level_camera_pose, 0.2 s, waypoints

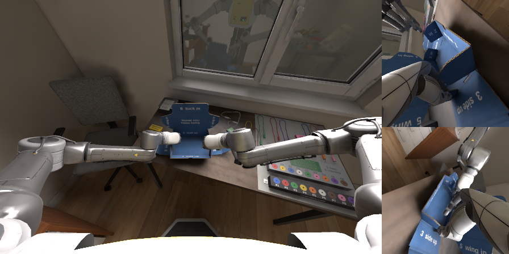R 109 593 382, 13 87 47, -99 9 12, 18, tips 15 26 134, 16 75 135, 7 47 80, -11 43 71. L -109 665 478, -15 77 62, -99 -9 -11, 0, tips 17 -42 135, 18 -55 135, 7 -48 68, -11 -47 60. Base. Head 0 49. Camera 706, 0 75 66, 100 0 0
R527648345513587547401509512018t500500500i500500500m500500500r500500500 L473666370485577562401491489000t500500500i500500500m500500500r500500500 B500500500 E500500

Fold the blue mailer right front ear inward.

R528654348514585551401510512018 L473667370485578561401490488000t505468485i506528486
